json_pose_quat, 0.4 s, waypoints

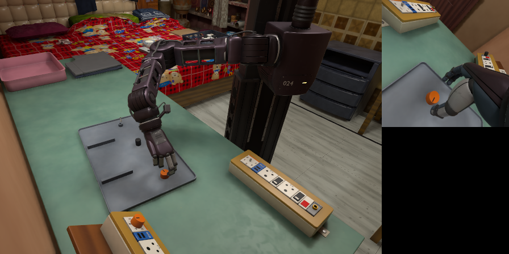R 322 -482 52, 1 0 -100, 88 47 0, 54, tips 12 6 105, 20 73 106, 5 73 105, -8 34 56, -18 33 51. Base. Camera 845 -505 568, -80 15 -58, 15 99 4
{"arm": {"position": [0.322, -0.482, 0.052], "rotation": [0.004, 0.516, 0.857, 0.000], "gripper": 0.054, "thumb": [0.012, 0.006, 0.105], "index": [0.020, 0.073, 0.106], "middle": [0.005, 0.073, 0.105], "ring": [-0.008, 0.034, 0.056], "little": [-0.018, 0.033, 0.051]}, "base": [0.000, 0.000, 0.000]}

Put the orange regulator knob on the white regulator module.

{"arm": {"position": [0.322, -0.482, 0.037], "gripper": 0.048, "thumb": [0.012, 0.009, 0.105], "index": [0.020, 0.069, 0.106], "middle": [0.005, 0.068, 0.105], "ring": [-0.009, 0.034, 0.055], "little": [-0.018, 0.033, 0.050]}}
